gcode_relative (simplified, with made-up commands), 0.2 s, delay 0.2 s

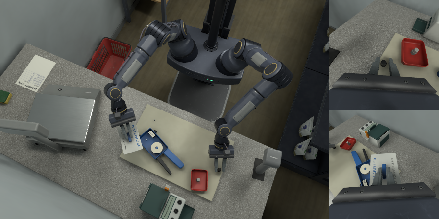R 701 -205 164, 57 44 -69, 61 -79 -1, 11. L 682 240 41, 68 24 -69, 34 -94 0, 25. Base. Camera 927 88 1306, -33 -15 -93, -34 94 -3

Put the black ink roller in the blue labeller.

T1 G91 G1 X0.0 Y0.0 Z0.0 A0.0 B0.0 C0.0 S0.5
T2 G91 G1 X0.0 Y0.0 Z0.0 A0.0 B0.0 C0.0 S0.3
